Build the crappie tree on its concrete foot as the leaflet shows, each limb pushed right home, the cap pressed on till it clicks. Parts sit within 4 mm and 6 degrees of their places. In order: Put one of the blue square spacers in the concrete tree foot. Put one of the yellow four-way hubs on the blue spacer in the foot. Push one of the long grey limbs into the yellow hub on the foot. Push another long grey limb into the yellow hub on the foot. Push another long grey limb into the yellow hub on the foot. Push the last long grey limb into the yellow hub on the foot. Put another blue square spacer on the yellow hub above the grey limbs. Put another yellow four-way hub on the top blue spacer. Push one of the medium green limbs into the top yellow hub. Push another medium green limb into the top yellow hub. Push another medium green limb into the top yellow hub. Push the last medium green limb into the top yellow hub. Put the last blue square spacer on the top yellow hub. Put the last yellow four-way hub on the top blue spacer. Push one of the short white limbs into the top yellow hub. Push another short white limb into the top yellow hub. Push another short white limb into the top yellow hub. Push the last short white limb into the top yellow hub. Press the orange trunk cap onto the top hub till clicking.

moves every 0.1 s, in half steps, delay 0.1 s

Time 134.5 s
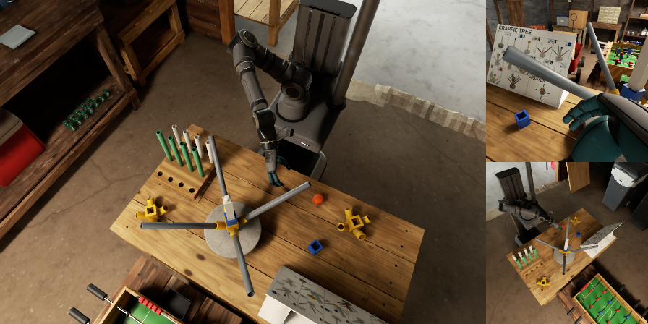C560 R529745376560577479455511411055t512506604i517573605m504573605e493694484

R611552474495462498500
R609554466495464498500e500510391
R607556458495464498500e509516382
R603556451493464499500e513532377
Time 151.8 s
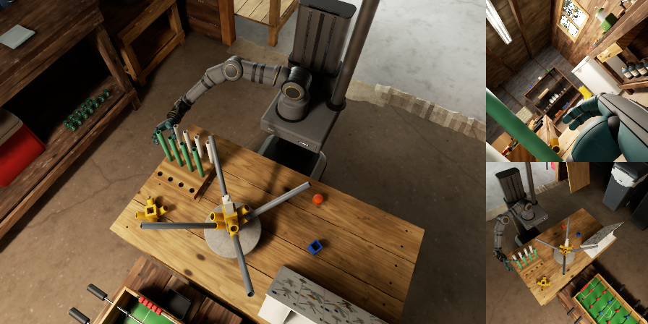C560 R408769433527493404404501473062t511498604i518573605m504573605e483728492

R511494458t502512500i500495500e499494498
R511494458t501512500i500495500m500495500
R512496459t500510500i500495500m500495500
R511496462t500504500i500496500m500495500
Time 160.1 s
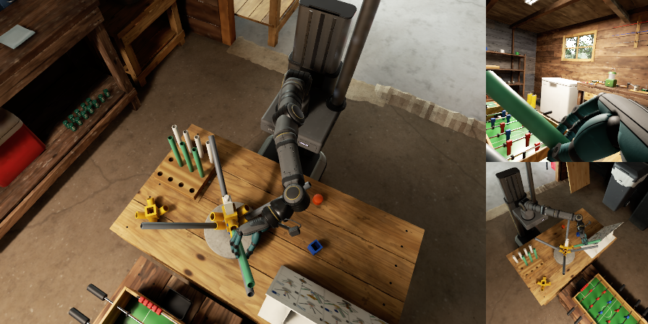C560 R493718302472566430406467508015t512524607i519552605m503552607e531710412

R494502510497500499500
R491508516496502497500
R490510519
R494510514
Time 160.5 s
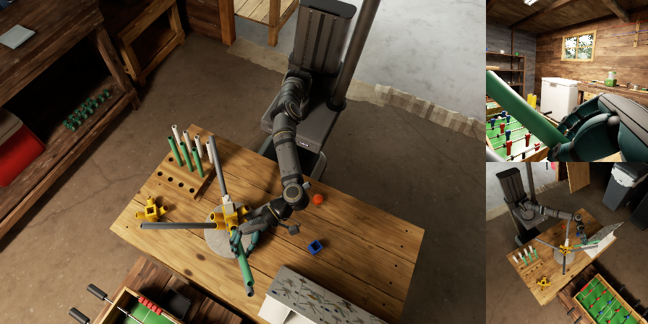C560 R492719303472565429406468508015t512524607i519552605m503552607e528708414

R497508511
R497506511
R495506512
R495506512
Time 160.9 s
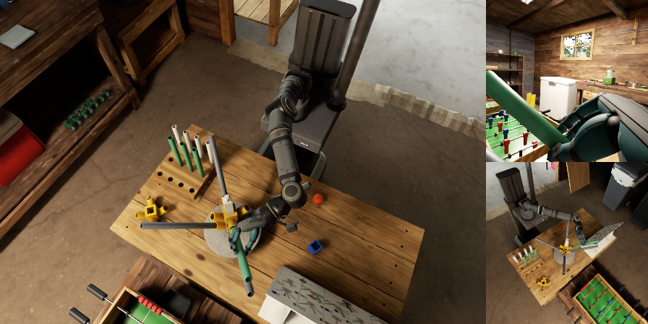C560 R491720305472565429406469509015t512524607i519552605m503552607e525705416

R498504508
hold
hold
hold
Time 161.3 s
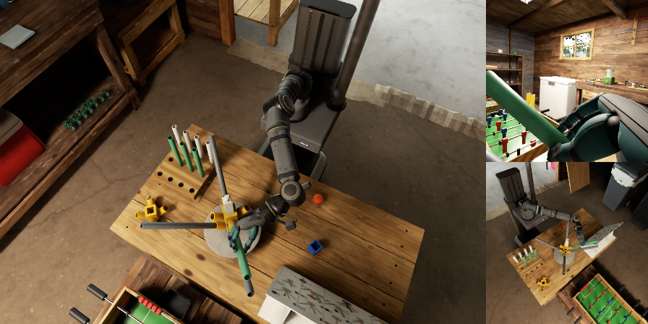C560 R491721306472565429406469509015t512524607i519552605m503552607e523704417

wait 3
R500500500
hold
hold
R498498501
hold
hold
R498504508
R495510516
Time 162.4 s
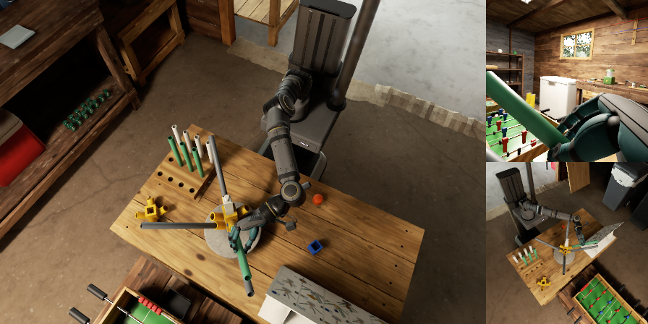C560 R491722306472565429405469509015t511524607i519552605m503552607e523704417

R492516523
R492518523
R493516522
R494516519
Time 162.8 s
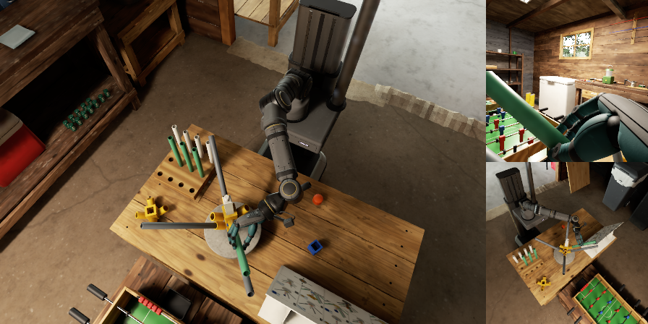C560 R490725309472564429406468509015t511524607i519552605m503552607e520701420

R493512517
R495508512
R498504508
hold
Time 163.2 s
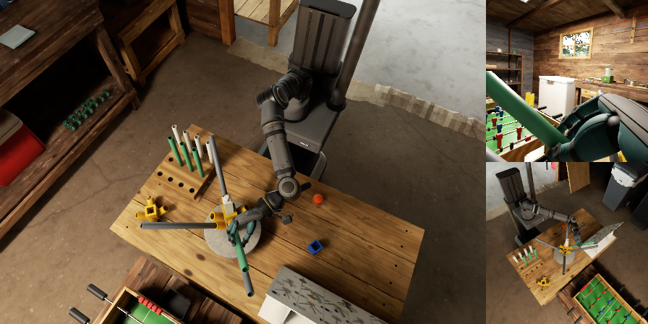C560 R489727312472564429406468509015t512524607i519552605m503552607e517699422

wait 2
Rt495487498i500509500m500510500
Rt496487498i499507499m500509499
Rt497486498i499507499
R498500501t498485497i500510499m500509499
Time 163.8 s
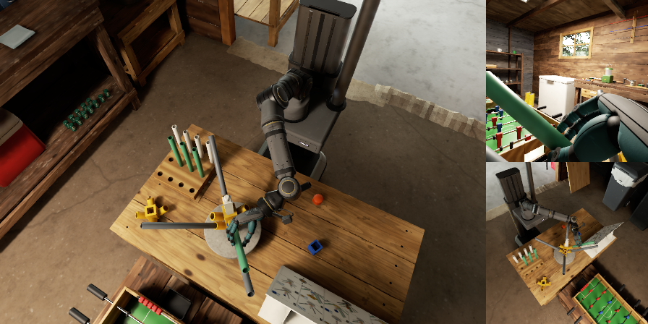C560 R490727312472565429406469509026t509518606i519556605m504558607e517699423

Rt498496499i500507501m500505500
Rt499502500i500504501m500503500
Rt499507500
Rt500506500i499499500m500499499
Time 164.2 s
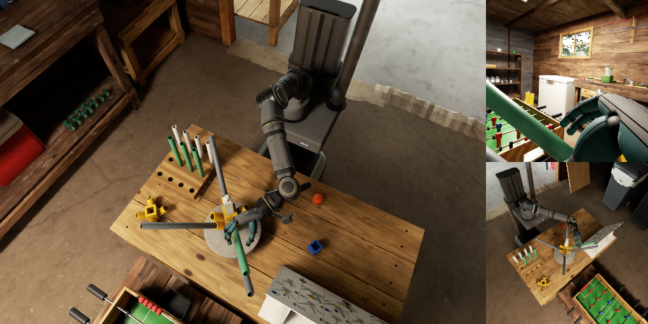C560 R489727312472565429406469509044t507509604i519565605m503565606e517699423

hold
Rt500502500
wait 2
R506482520
R515466537
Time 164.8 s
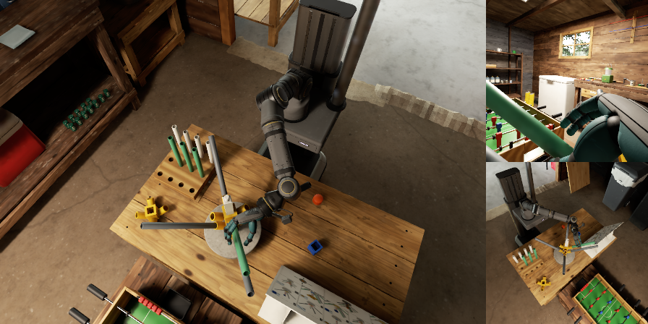C560 R489727312472565429405469509037t507515604i518564605m504564605e517699423

R529452555504500498500e490448544
R540450562505498497500e492446549
R554454575510498497500
R561460592512498501500
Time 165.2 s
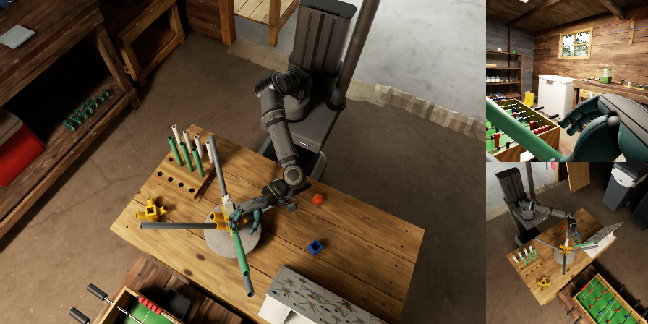C560 R493721319472565430405469508036t507515604i518564605m504564605e516691429

R559478607510500502500
R553498617505502504500
R545518619499504503500
R541528614494504501500e540446583
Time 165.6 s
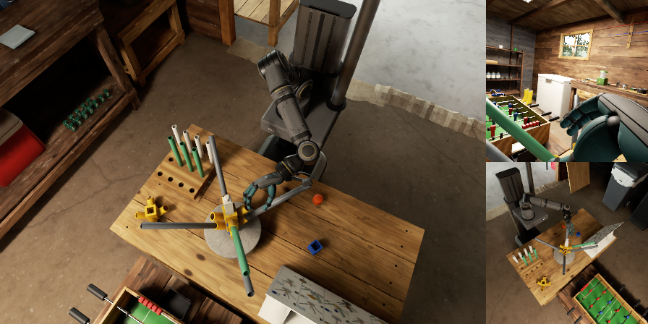C560 R504716335473569432405468506036t507515604i518564605m504564605e519679443

R537530594492502498500
R530526573492502498500
R521518543
hold
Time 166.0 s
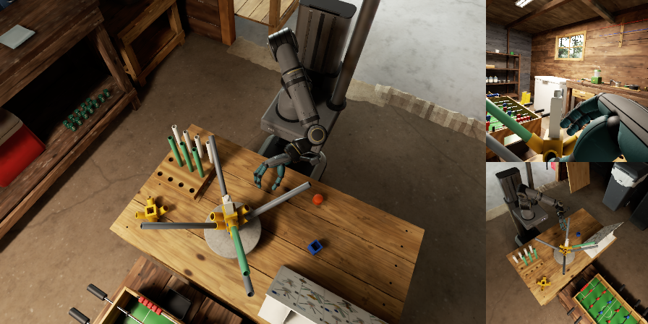C560 R512720354471565430406468508036t507515604i518564605m504564605e527670457

R500502504501500497500
hold
hold
hold
